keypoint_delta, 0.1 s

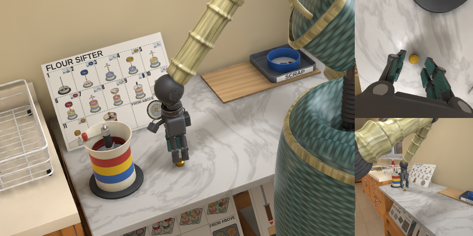R -124 1152 1427, 0 100 0, -26 0 97, 48. Camera 1208, -6 58 81, 99 11 0

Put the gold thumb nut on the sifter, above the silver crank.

R500521500501499501501499501
